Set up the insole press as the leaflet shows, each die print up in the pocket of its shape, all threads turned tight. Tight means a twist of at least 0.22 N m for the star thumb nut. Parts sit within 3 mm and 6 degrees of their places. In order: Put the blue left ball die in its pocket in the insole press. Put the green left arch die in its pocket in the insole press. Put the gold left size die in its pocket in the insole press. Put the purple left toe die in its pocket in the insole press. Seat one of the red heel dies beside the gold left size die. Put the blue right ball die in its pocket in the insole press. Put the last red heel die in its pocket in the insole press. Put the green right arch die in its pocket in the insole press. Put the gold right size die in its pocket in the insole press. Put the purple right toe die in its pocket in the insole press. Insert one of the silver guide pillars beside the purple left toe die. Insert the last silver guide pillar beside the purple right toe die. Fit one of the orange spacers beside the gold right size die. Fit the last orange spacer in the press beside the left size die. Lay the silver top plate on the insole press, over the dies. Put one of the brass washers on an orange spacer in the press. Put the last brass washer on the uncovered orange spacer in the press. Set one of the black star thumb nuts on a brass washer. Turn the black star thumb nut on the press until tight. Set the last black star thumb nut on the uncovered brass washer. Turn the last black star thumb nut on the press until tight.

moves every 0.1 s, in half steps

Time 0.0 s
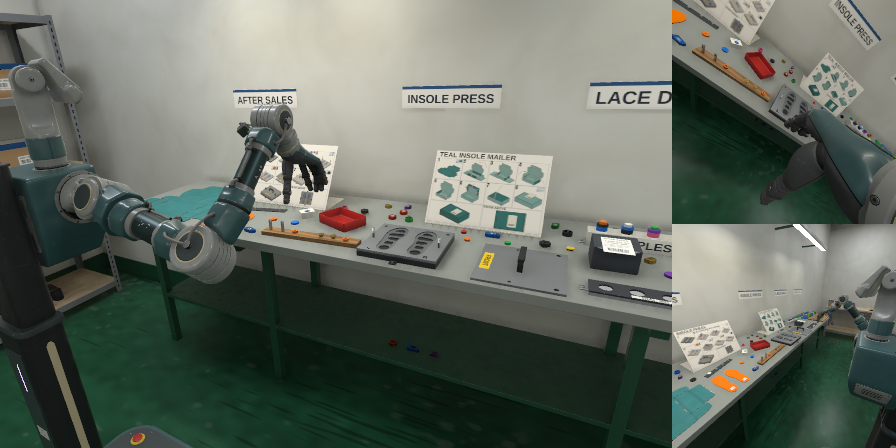C521 R475575503500600500549500587096t515488623i521606624m504606625r487607622l472604602e432582432

R496498499
R496496499
R498488500e500490500
R498476500e498478500
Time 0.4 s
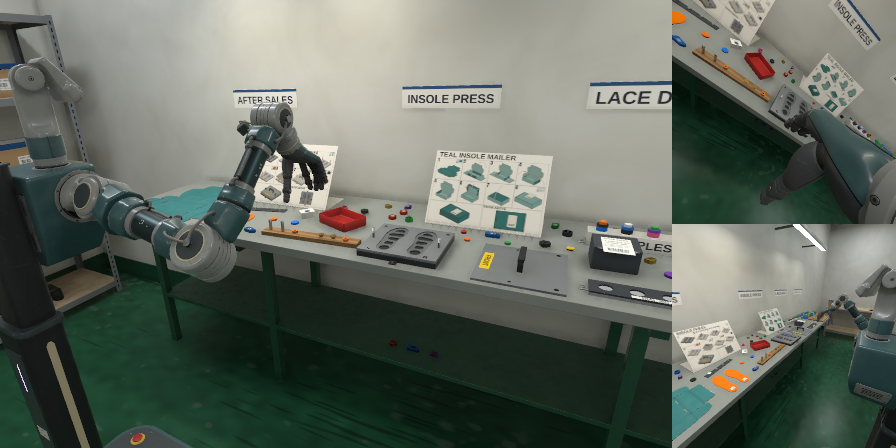C521 R475573502500600500549500587096t515488623i521606624m504606625r487607622l472604602e433581432

R496464499e498466498
R496456499e500462500
R496448499e502456502
R498444502e502450502
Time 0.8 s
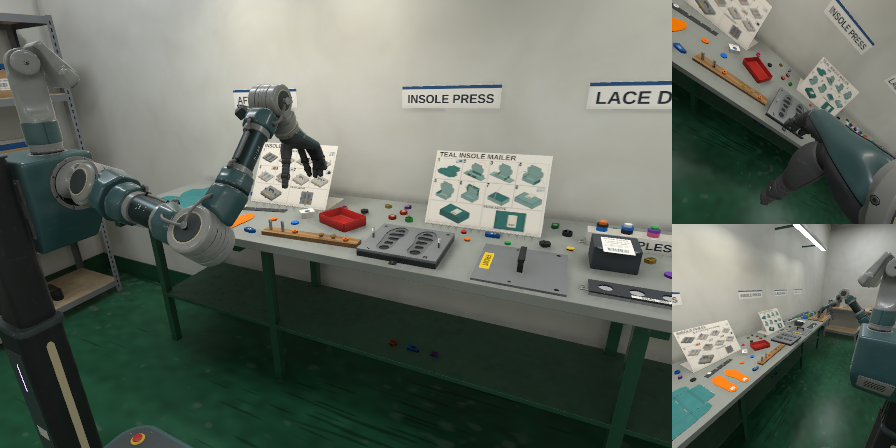C521 R475564502500600500549500587096t515488623i521606624m504606625r487607622l472604602e433573433

R496448501e500452500
R496454499e498456498
R496456499e498458498
R498458500e498460500
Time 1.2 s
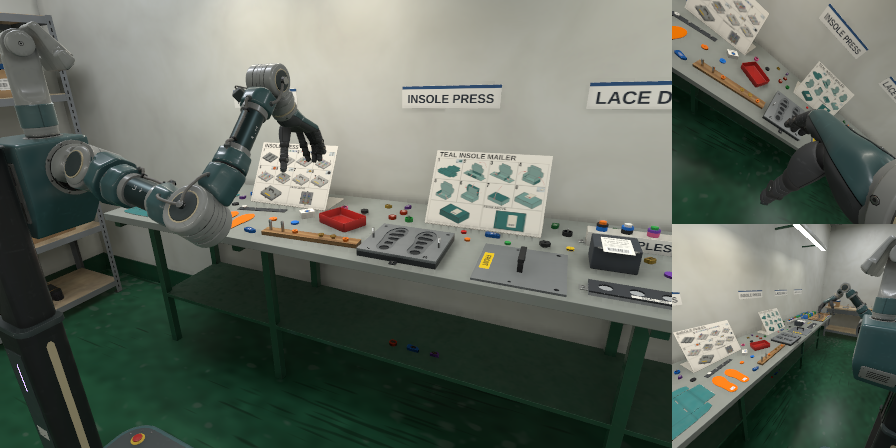C521 R475554502500600500549500587096t515488623i521606624m504606625r487607622l472604602e433563433

R498454502e500458500
R496456499e500460500
R496458499e500462500
R496462499e498464500
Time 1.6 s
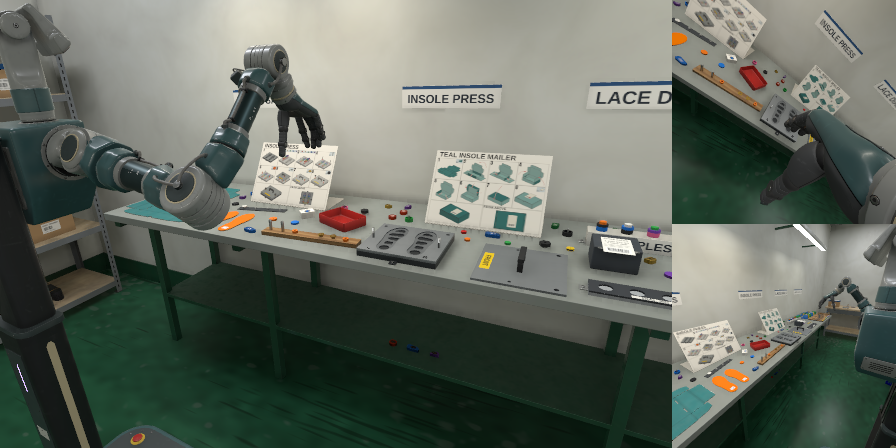C521 R475546502500600500549500587096t515488623i521606624m504606625r487607622l472604602e433554433

R496456499e498460500
R496452499e498456500
R496452501e498454498
R496456501e498458498
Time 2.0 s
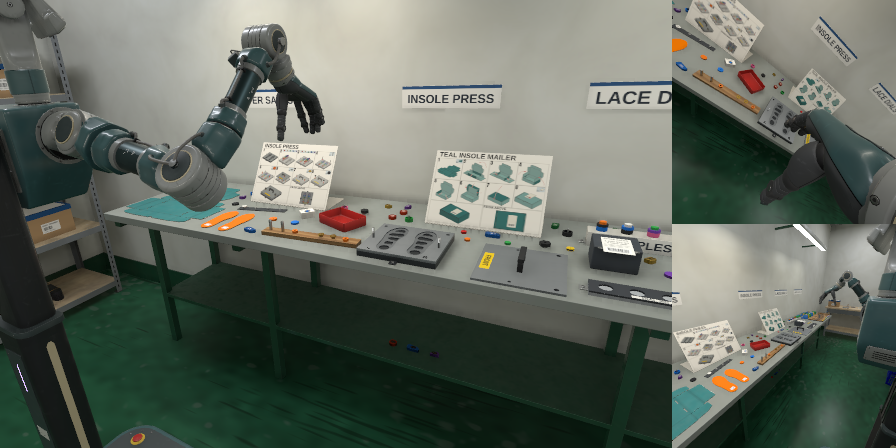C521 R475536503500600500549500587096t515488623i521606624m504606625r487607622l472604602e433545433

R496456499e500460500
R498460500e500462500
R498462500e498464500
R496466499e497466497
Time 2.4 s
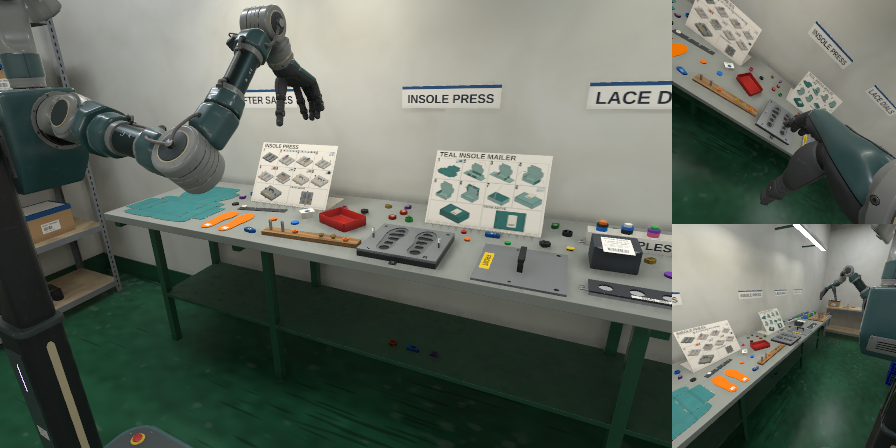C521 R475527502500600500549500587096t515488623i521606624m504606625r487607622l472604602e433536433

R496476499e495474495
R496488499
hold
hold
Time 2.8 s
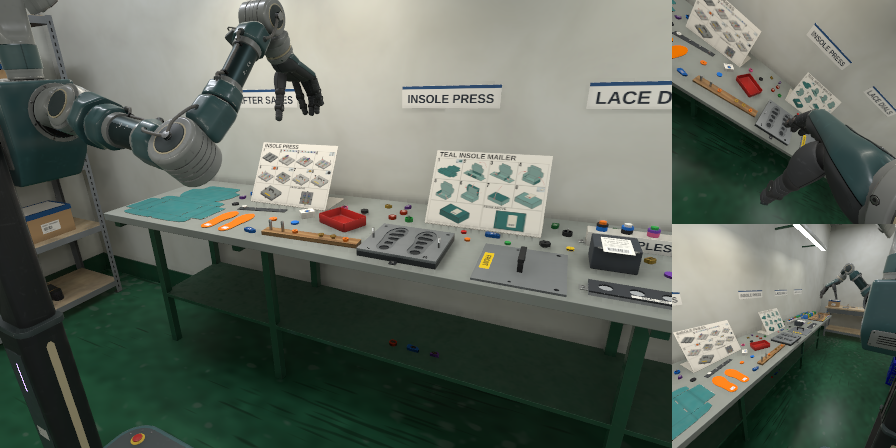C521 R475525502500600500549500587096t515488623i521606624m504606625r487607622l472604602e432533432

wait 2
R496498501
R497502503
R500512510498498498500
R502524521497496497500
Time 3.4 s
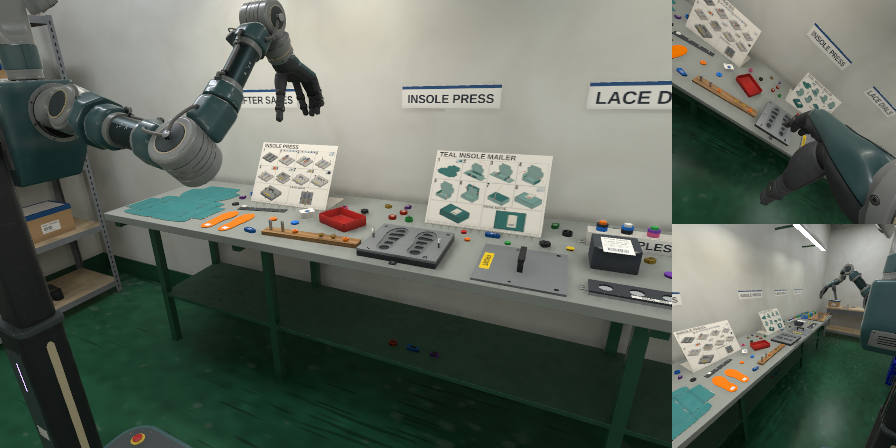C521 R475527503500600499549500587096t515488623i521606624m504606625r487607622l472604602e433533432

R504536529497496495500
R504546538495494493500e501512506
R505558544495492493500
R501570551495488493500
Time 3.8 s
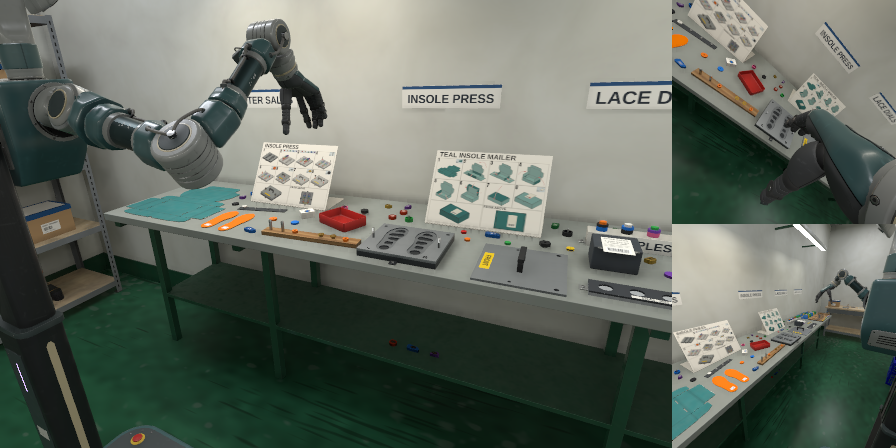C521 R477536511504600496545502589096t515488623i521606624m504606625r487607622l472604602e433534433

R497584553493486492500e499514504
R492592556494484490500e501516506
R484598556496482489500e500516508
R476606554496480491500e498516502
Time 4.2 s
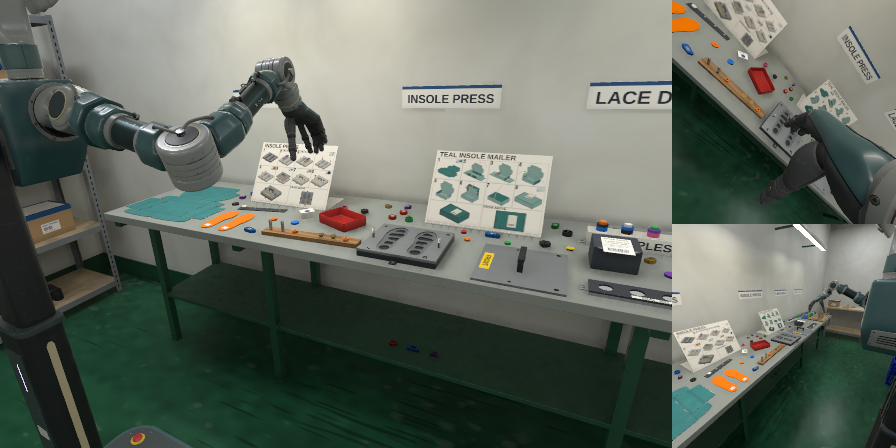C521 R477556523511599492534504594096t515488623i521606624m504606625r487607622l472604602e433535435

R466612552498476491500e499516506
R457614548498474491500e499516506
R446612541499474494500e496520501
R437610535499472494500e496520501
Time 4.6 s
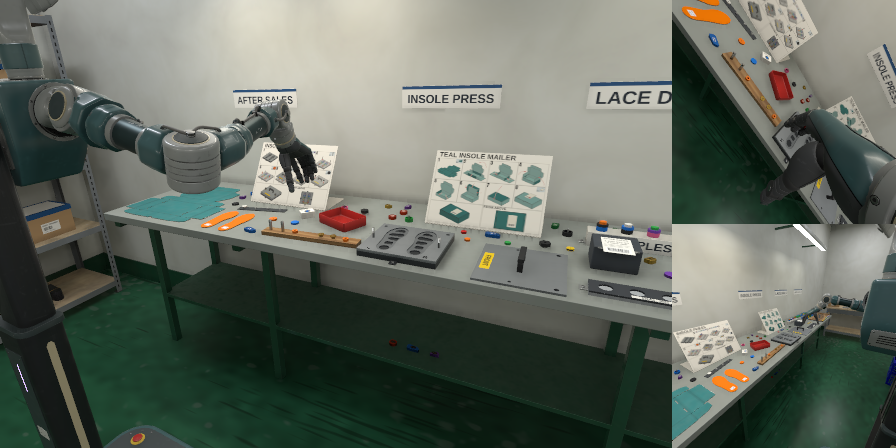C521 R469579533518598492517505598096t515488623i521606624m504606625r487607622l472604602e433538436

R430606528501472496500e495520503
R427598523502472498500e496518501
R427588517504474499500e496516501
R426578510504476501500e498510502
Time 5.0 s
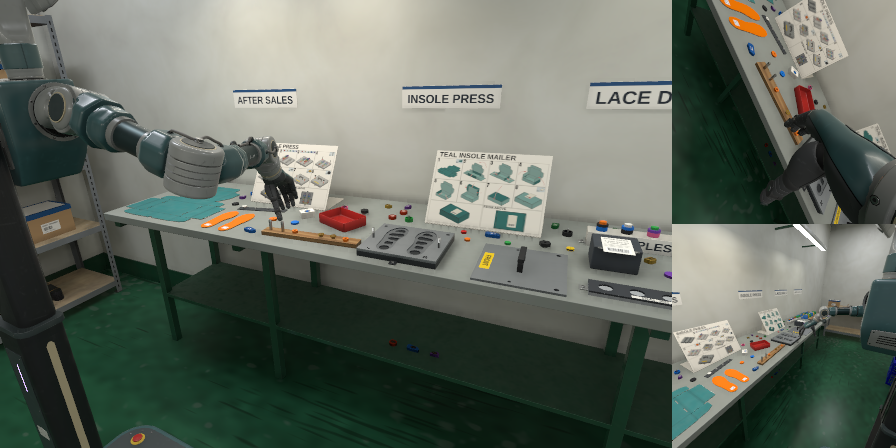C521 R455601539521598497497504600096t515488623i521606624m504606625r487607622l472604602e433541437

R429566505503480503500e498508502
R436554502503482503500e498508500
R445542500503486503500e498506500
R457530499504488501500
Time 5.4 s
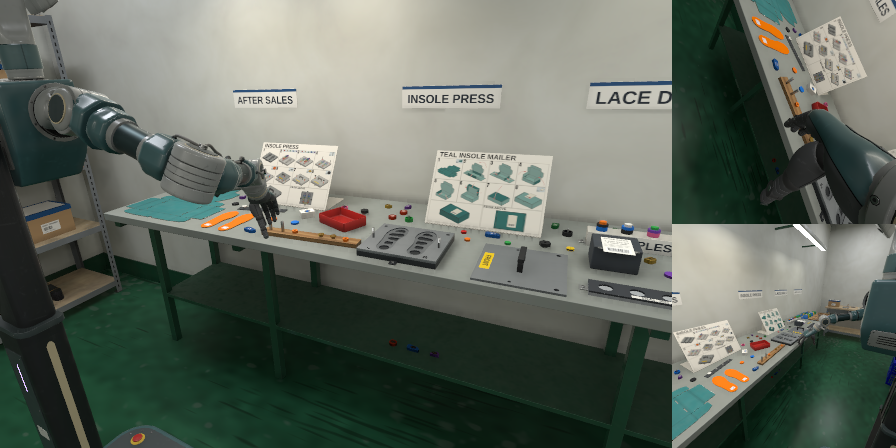C521 R442613540519598502484502599096t515488623i521606624m504606625r487607622l472604602e432543437

R470520497504492501500e500496500
R484512499e502494500
hold
hold
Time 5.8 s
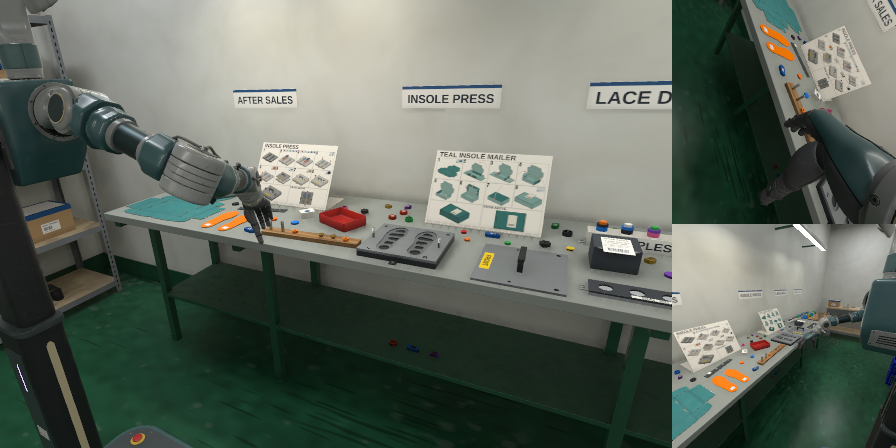C521 R438616540519598504480500598096t515488623i521606624m504606625r487607622l472604602e432544437

R496498499
hold
R496494499
R496482499
R496468499
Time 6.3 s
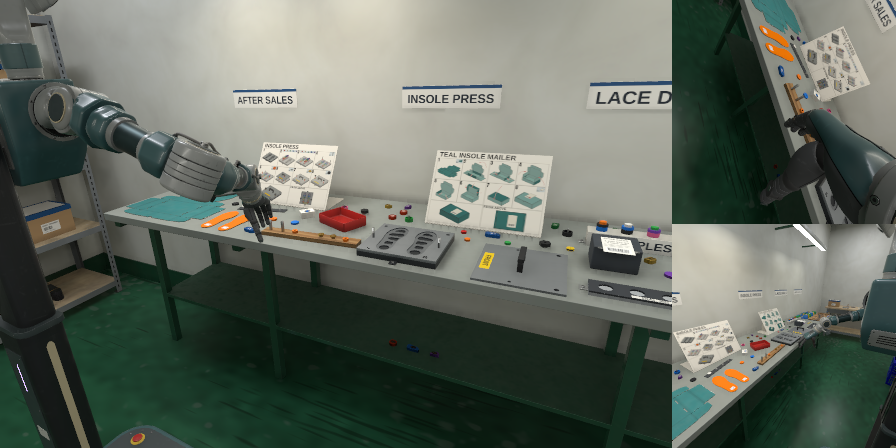C521 R438613540519598504480500598096t515488623i521606624m504606625r487607622l472604602e433542437

R498452500
R498448500
R496456501e513450505
R494472501
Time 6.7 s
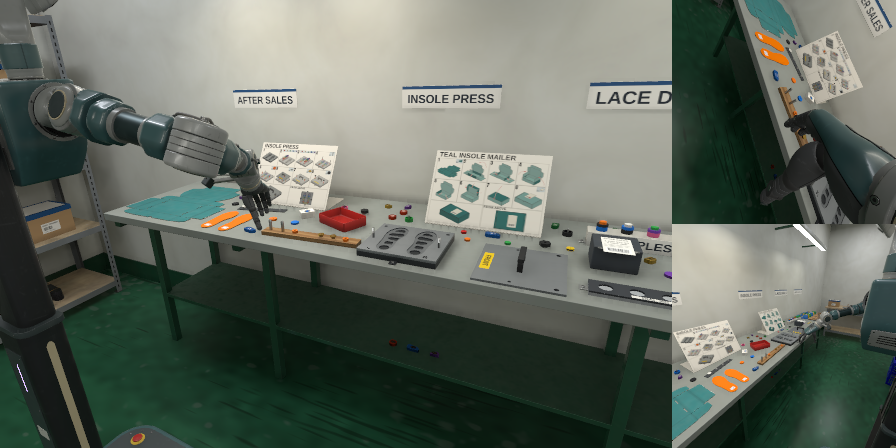C521 R438604540519598504480500598096t515488623i521606624m504606625r487607622l472604602e436531437

R496486501
hold
hold
R496500499
hold
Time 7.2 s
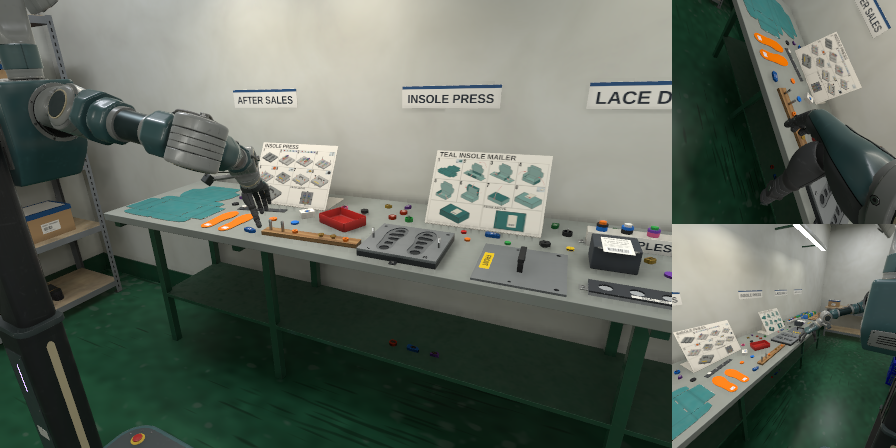C521 R438603540519598504480500598096t515488623i521606624m504606625r487607622l472604602e436530437

hold
hold
R498498502e495516497
Re488534491
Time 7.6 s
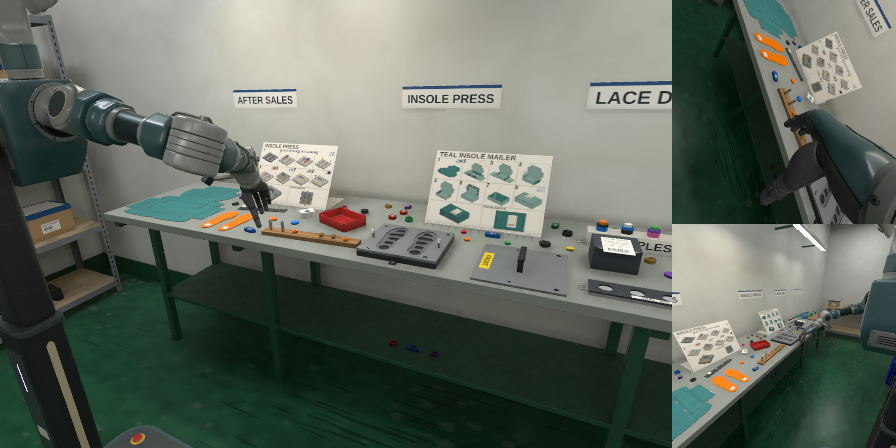C521 R438603540519598504480500598096t515488623i521606624m504606625r487607622l472604602e436531437

R498500502e484542488
Re488532491
hold
hold
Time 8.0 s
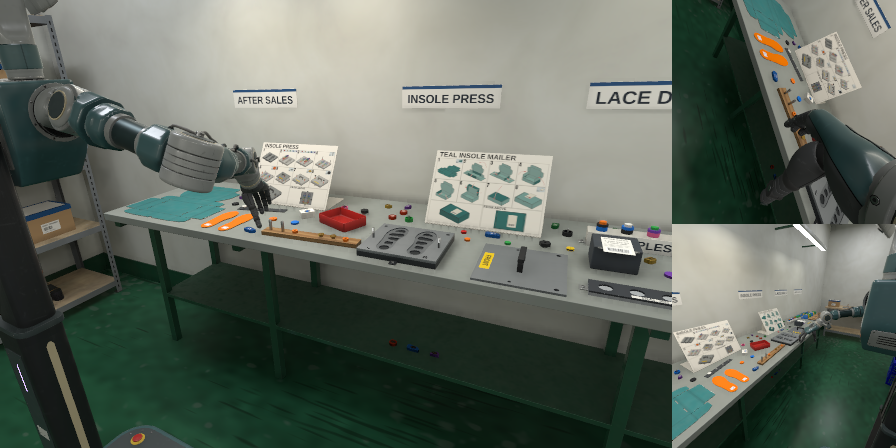C521 R439603540519598504480500598096t515488623i521606624m504606625r487607622l472604602e433537435

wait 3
R494498499
hold
hold
R496500501
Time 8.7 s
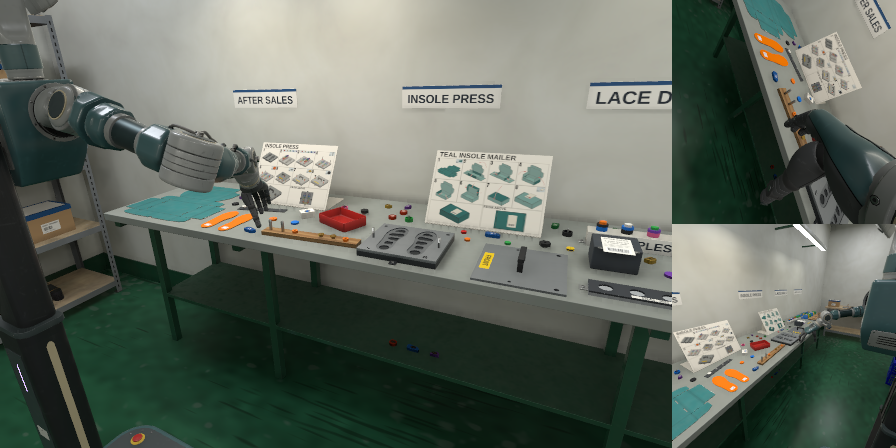C521 R438603540519598504480500598096t515488623i521606624m504606625r487607622l472604602e433537435

hold
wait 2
R496498499
hold
hold
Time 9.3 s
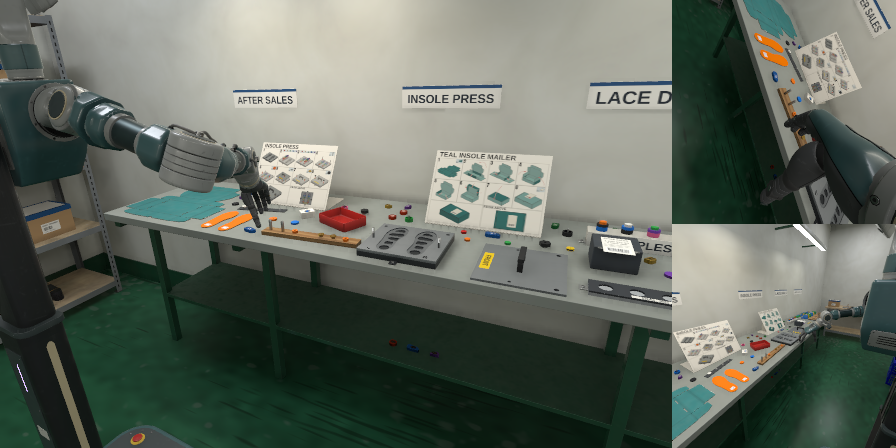C521 R438603540519598504480500598096t515488623i521606624m504606625r487607622l472604602e433537435

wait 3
R496498501
hold
hold
R496500499
hold
R496498501
hold
R496498501
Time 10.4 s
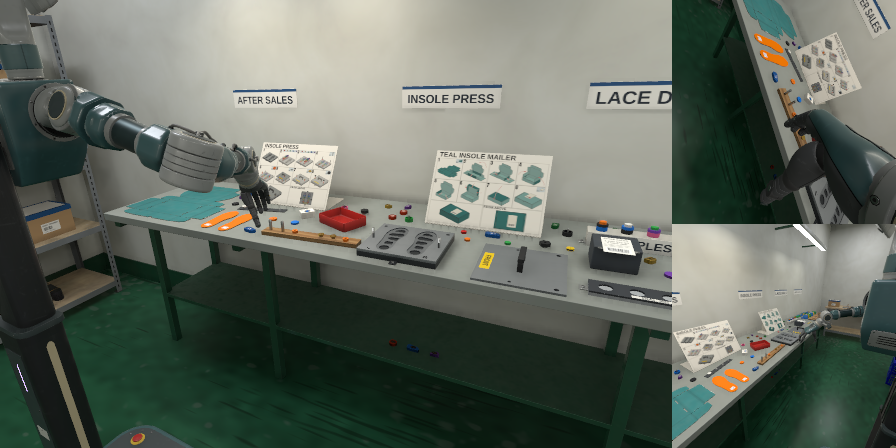C521 R438603540519598504480500598096t515488623i521606624m504606625r487607622l472604602e433537435

hold
hold
hold
hold
R496498501
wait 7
R494498501
hold
hold
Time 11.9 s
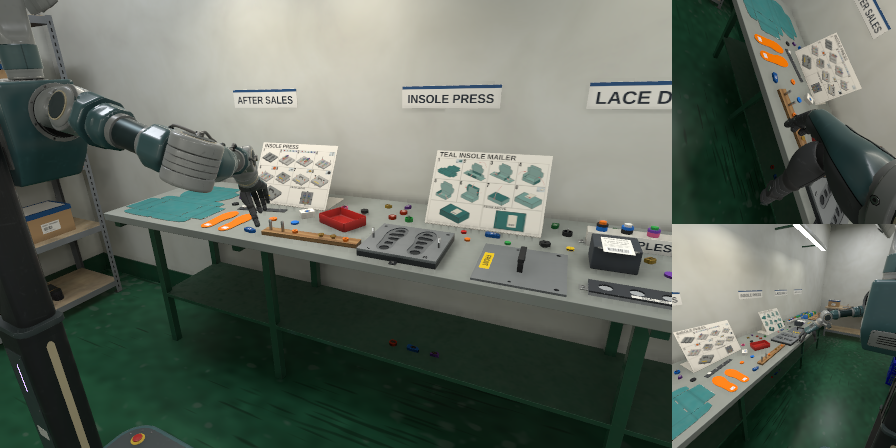C521 R437602540519598504480500598096t515488623i521606624m504606625r487607622l472604602e433537435

R498500500
hold
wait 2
Rm500499500
Ri498500500m500485500r500492501l500499501
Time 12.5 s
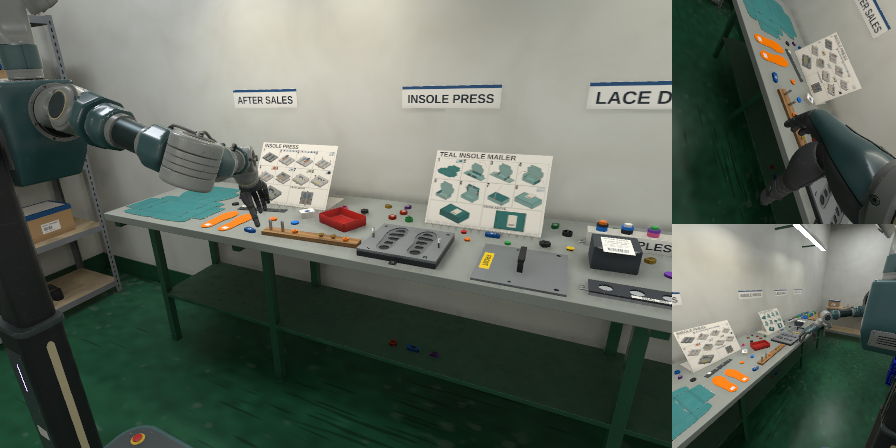C521 R437602540519598504480500598096t515488623i521606624m504606625r487607622l472604602e433537435

Ri496500500m500453485r500462496l502480507
Ri495500500m501446465r502438471l505448498
Rm502461454r502449450l507439471
Ri498500500m502484466r503476452l505461452
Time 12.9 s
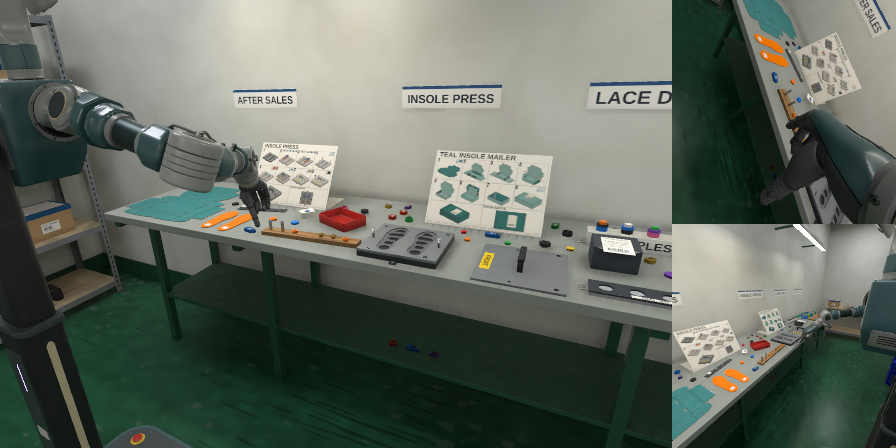C521 R437602540519598504480500598076t515488623i517605624m505552599r488551604l475563606e433537435

Rm501495484l502488465
Rl500501484
Rr500500498l500501496
Rm500500499l500501497 B501500500
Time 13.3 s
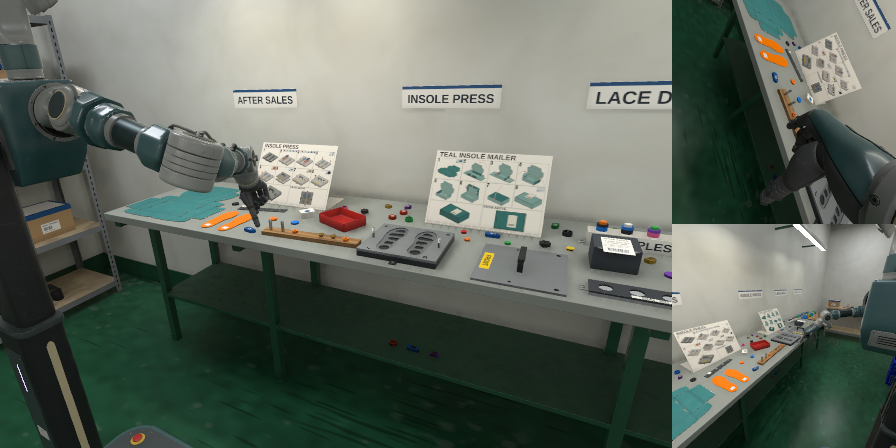C521 R437602540519598504480500598072t515488623i515606624m506543575r490540566l478539561e433537435

B505501500
B512501500
B519502500
B525503501
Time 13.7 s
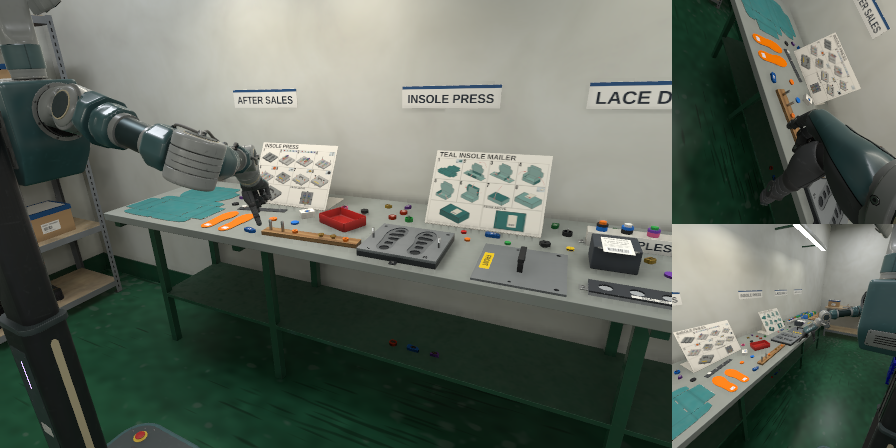C521 R439602543519598504480500598072t515488623i515606624m506543574r490540566l478539560e435537439

B530504501
B535504500
B540504500
B544505500
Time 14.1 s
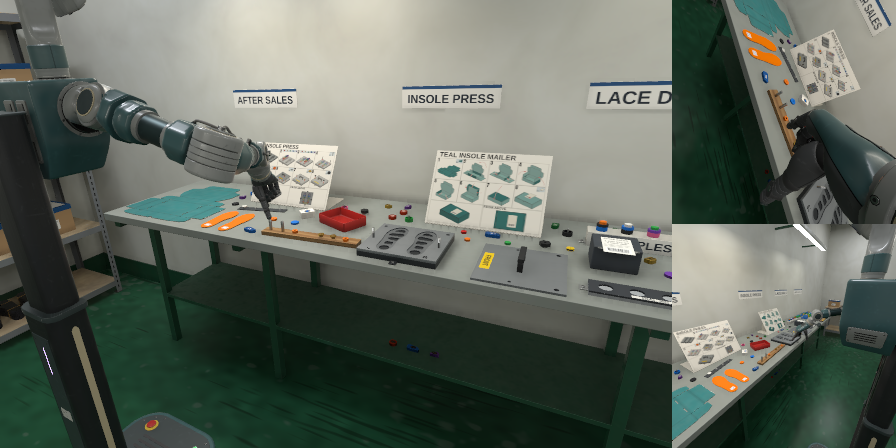C521 R444602557519598504480500598072t515488623i515606624m506543574r490540566l478539560e440537453

B548505501
B552506501
B555506501
B557507500
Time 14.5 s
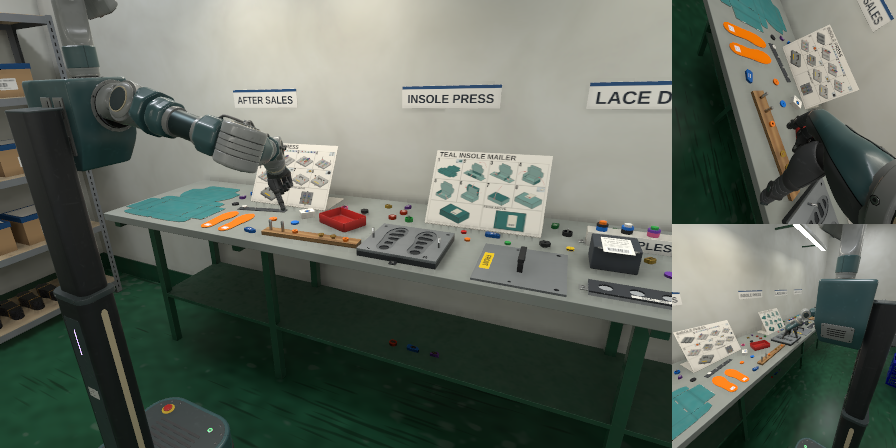C521 R453602577519598504480500598072t515488623i515606624m506543574r490540566l478539560e449537473

B558507501
B559507501
B559507501
B559507500
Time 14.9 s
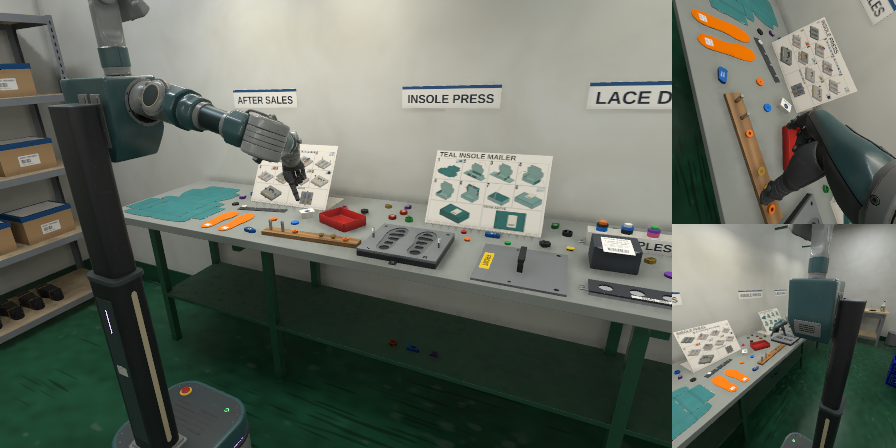C521 R461602598519598504480500598072t515488623i515606624m506543574r490540566l478539560e458537496

B559507500
B557506501
B554506501
B551506501
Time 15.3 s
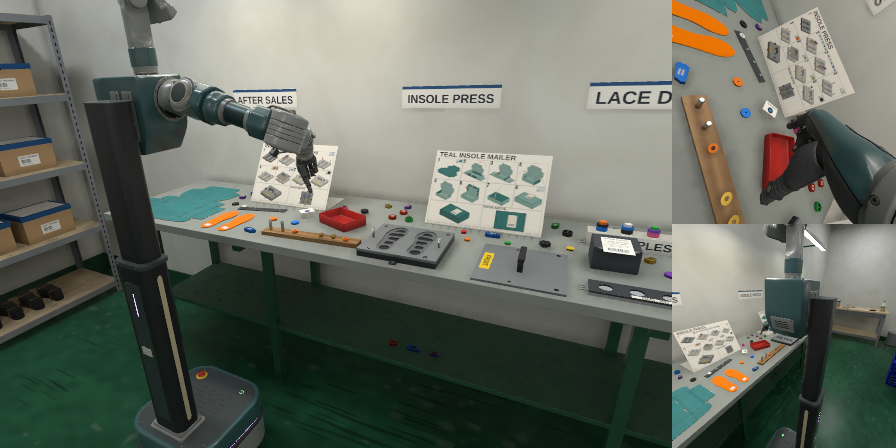C521 R471603624519598504479500598072t515488623i515606624m506543574r490540566l478539560e468537519

B548506500
B544505500
B539504500
R496498499 B535504501
